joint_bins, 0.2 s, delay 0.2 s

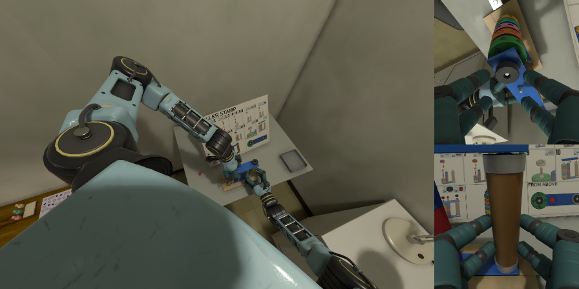R joints 30 7 -96 39 -137 -42 -86, 435 85 71, 50 85 -14, 86 -50 0, 25, tips 19 -22 130, 19 20 130, -19 19 129, -19 -19 130. L joints 79 58 -121 128 48 -46 -64, 341 137 186, 17 -28 -94, 85 52 0, 36, tips 19 26 131, 19 -26 131, -19 -26 131, -19 26 131. Torso joints 860. Base. Head 39 58. Camera 106 45 786, 41 34 -85, 63 -77 0

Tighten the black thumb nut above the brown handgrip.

128 129 128 129 128 128 128 22 128 128 128 128 128 128 128 128 128 128 128 128 136 104 139 110 157 114 130 81 128 128 128 128 128 128 128 128 128 128 128 128 128 128 128 128 128 128
